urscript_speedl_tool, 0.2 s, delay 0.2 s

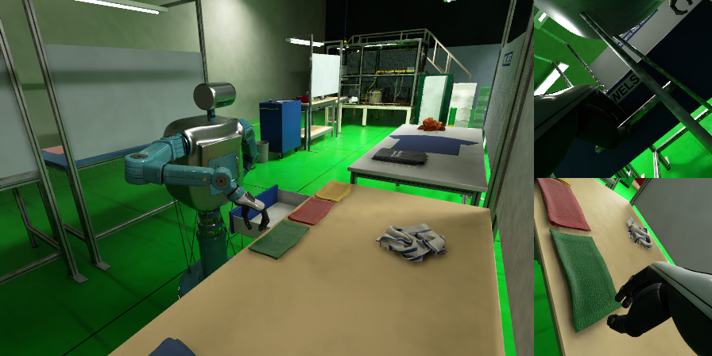R -59 523 930, 0 100 0, 100 0 -2, 23, tips 15 27 124, 21 66 125, 4 66 125. L -111 750 1581, 63 65 -43, -53 76 37, 0, tips 17 -43 123, 21 -55 124, 4 -52 124. Base. Camera 1435, -1 34 94, 100 3 0

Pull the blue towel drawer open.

speedl(in_tool([0.000, 0.000, 0.000, 0.00, 0.00, 0.00]), a=5) # right
rq_move(193) # right
set_thumb([0.000, 0.000, 0.000]) # right
set_index([0.000, 0.000, 0.000]) # right
set_middle([0.000, 0.000, 0.000]) # right
speedl(in_tool([0.006, 0.008, 0.044, -0.03, 0.00, 0.01]), a=5) # left
rq_move(255) # left
set_thumb([0.000, 0.000, 0.000]) # left
set_index([0.000, 0.000, 0.000]) # left
set_middle([0.000, 0.000, 0.000]) # left
set_base([0.000, 0.000, 0.00])
